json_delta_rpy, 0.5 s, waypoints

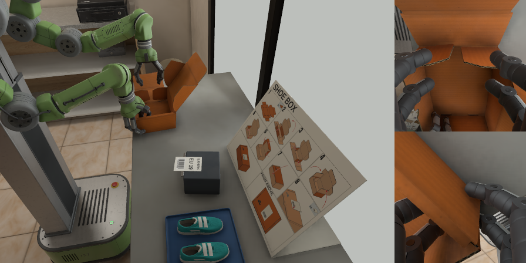R 391 -94 21, 18 9 -98, -64 -75 -19, 12, tips 18 -15 144, 18 13 143, -18 13 145, -18 -7 142. L 443 135 107, -1 -11 -99, 100 3 -1, 61, tips 18 39 147, 18 -38 147, -18 -38 147, -18 38 147. Base. Camera 483 -938 658, 12 77 -63, 98 -18 -2

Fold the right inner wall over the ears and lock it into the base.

{"right": {"position": {"x": -0.9, "y": -0.1, "z": -3.7}, "rotation": {"roll": 0.4, "pitch": 0.0, "yaw": 0.0}, "grip": 0.00, "thumb": {"thumb_x": 0.9, "thumb_y": 19.0, "thumb_z": -9.6}, "index": {"index_x": -1.0, "index_y": -27.1, "index_z": -15.1}, "middle": {"middle_x": -1.0, "middle_y": -27.2, "middle_z": -15.1}, "ring": {"ring_x": -1.0, "ring_y": 27.8, "ring_z": -17.8}}, "left": {"position": {"x": -0.6, "y": 6.4, "z": -4.2}, "rotation": {"roll": -0.1, "pitch": -0.4, "yaw": -2.4}, "grip": 0.53, "thumb": {"thumb_x": 0.0, "thumb_y": 2.1, "thumb_z": 0.0}, "index": {"index_x": 0.0, "index_y": -2.5, "index_z": 0.0}, "middle": {"middle_x": 0.0, "middle_y": -2.5, "middle_z": 0.0}, "ring": {"ring_x": 0.0, "ring_y": 2.5, "ring_z": 0.0}}, "base": {"forward": -0.1, "left": 0.0, "turn_left": 0.0}}
